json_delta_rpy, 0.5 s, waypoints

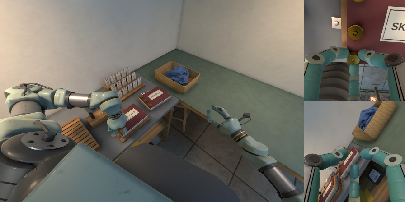R 589 -78 140, 64 77 -2, 6 -8 -99, 26, tips 0 -21 146, 18 10 146, -18 11 146. L 282 320 67, -1 -1 -100, 96 28 -1, 20, tips 0 17 145, 18 -8 145, -15 -9 146. Base. Head 28 48. Camera 95 36 646, 59 31 -75, 46 -89 0

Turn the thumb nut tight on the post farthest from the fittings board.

{"right": {"position": {"x": -1.6, "y": -2.0, "z": 0.9}, "rotation": {"roll": 0.1, "pitch": -0.1, "yaw": 0.0}, "grip": 0.19, "thumb": {"thumb_x": 0.0, "thumb_y": -0.7, "thumb_z": -0.6}, "index": {"index_x": 0.2, "index_y": 0.0, "index_z": 0.0}, "middle": {"middle_x": -0.1, "middle_y": 0.1, "middle_z": 0.0}}, "left": {"position": {"x": -1.2, "y": -0.4, "z": 0.0}, "rotation": {"roll": 0.3, "pitch": -0.4, "yaw": 65.0}, "grip": 0.19, "thumb": {"thumb_x": 0.0, "thumb_y": 4.2, "thumb_z": 1.5}, "index": {"index_x": -0.5, "index_y": -2.7, "index_z": 1.3}, "middle": {"middle_x": -3.8, "middle_y": -1.5, "middle_z": 1.6}}, "base": {"forward": -0.2, "left": 0.2, "turn_left": -0.1}, "head": {"pan": -0.1, "tilt": 0.0}}
